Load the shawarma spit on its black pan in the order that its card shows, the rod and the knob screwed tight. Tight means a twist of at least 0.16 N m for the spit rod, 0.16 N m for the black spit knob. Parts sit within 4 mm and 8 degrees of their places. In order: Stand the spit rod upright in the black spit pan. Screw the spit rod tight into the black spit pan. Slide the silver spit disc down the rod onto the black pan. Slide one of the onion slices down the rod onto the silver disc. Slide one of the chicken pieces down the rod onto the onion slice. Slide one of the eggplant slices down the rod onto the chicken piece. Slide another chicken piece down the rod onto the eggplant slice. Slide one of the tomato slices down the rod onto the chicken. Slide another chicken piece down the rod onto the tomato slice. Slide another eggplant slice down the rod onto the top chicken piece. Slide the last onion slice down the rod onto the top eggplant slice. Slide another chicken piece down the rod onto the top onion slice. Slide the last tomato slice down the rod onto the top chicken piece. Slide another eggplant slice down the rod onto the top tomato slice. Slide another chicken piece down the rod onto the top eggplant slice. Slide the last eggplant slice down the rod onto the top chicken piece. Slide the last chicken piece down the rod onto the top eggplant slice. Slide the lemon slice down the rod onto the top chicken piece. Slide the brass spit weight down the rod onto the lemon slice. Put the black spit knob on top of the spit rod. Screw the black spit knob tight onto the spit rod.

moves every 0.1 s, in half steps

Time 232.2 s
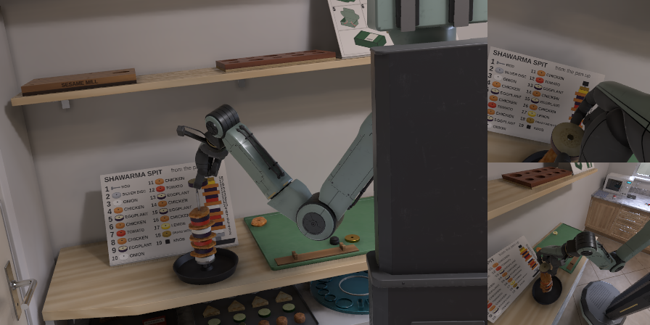C516 R455615608464593502500498600030t522523632i521589633m508554577r486551569e537623550

R489500494
hold
hold
hold
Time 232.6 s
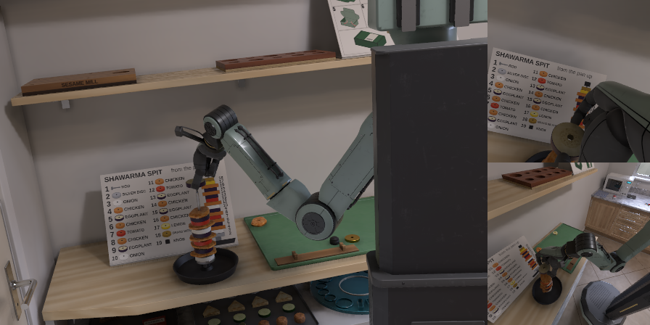C516 R455615608464593502500498600030t522523632i521589633m508554577r486551569e537622550

R501510502
R499522503
R501528502
R501526502502500499500
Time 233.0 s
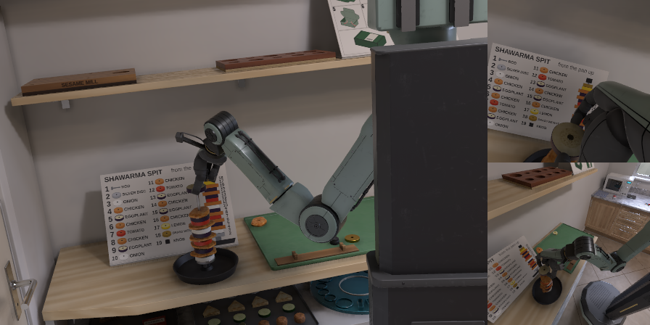C516 R454620608464593502500498600030t522523632i521589633m508554577r486551569e539624549

R501516502
R501506502
R502502499
R503502497
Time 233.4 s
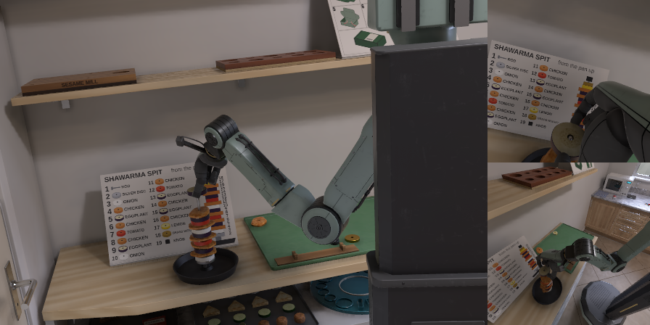C516 R455621608464593503500497600030t522523632i521589633m508554577r486551569e540625549

R498500496i500497499
R495502498
R498512501
R501524502
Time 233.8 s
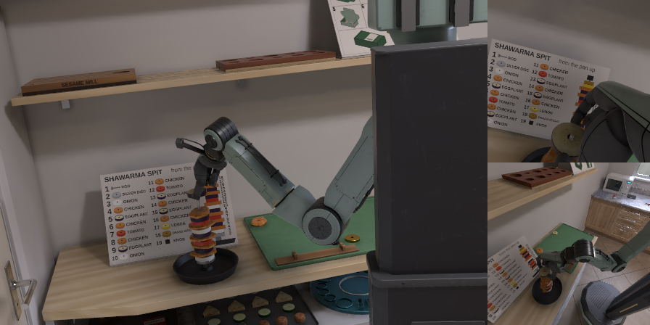C516 R454624608464593503500497600029t522523632i521589633m508554577r486551569e540625548

R503542501
R502554499
R502548499
R500530500t500502499i500498499
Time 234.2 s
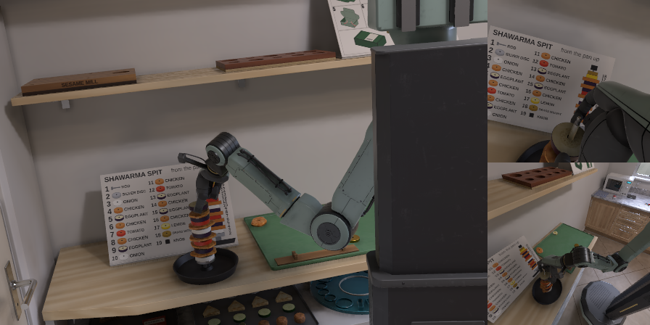C516 R454633608464593503500497600029t522523632i521589633m508554577r486551569e545628546

Rt500501500i500499500
R500498500t500500501i500500501
R500494500t500499502i500501502
R500494500t498500502i499501503
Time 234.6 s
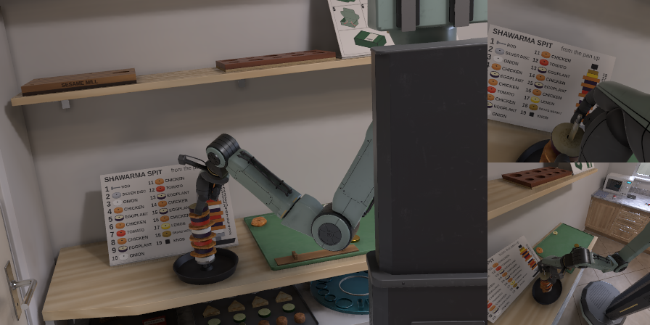C516 R454634608464593503500497600031t522522633i521591635m508554577r486551569e546628546

Rt499499503i499501503
R500498500t499497506i499502506
Rt498494509i499504507m500499504r500499503
Rt497494507i499505505m500499508r500499506
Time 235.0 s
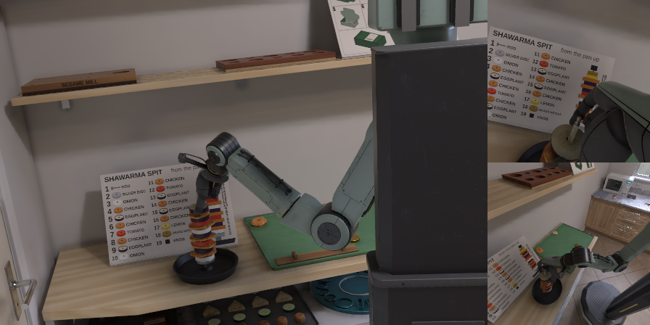C516 R454633608464593503500497600036t521519641i520595642m508553579r486551570e545628546

Rt498493504m500498509r500499506
R506504500t497495502i500502502m500500507r501499506
R522502500499500498500t498492504i500502506m500500505r501498505
R542498507497502499500t500493505i500508506
